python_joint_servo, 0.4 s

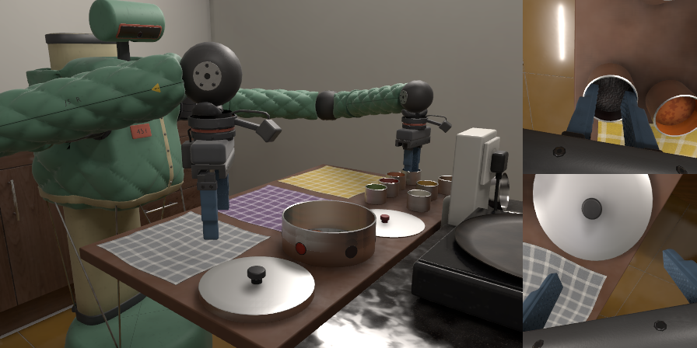R joints 94 63 -81 95 93 -102 3, 789 -471 913, 0 0 -100, 50 -87 0, 110. L joints 84 45 -76 88 85 -99 26, 880 301 820, 0 0 -100, -26 -97 0, 27. Torso joints 443. Base. Camera 1189 -959 1146, -53 81 -26, 84 54 -2
right.servo_j([1.645, 1.092, -1.414, 1.662, 1.624, -1.783, 0.055])
right.gripper.move(0.110)
left.servo_j([1.466, 0.790, -1.330, 1.528, 1.486, -1.722, 0.462])
left.gripper.move(0.027)
torso.move(0.443)
base.move(0.000, 0.000, 0.000)

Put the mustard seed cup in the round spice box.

left.servo_j([1.485, 0.785, -1.323, 1.524, 1.491, -1.751, 0.456])
left.gripper.move(0.032)
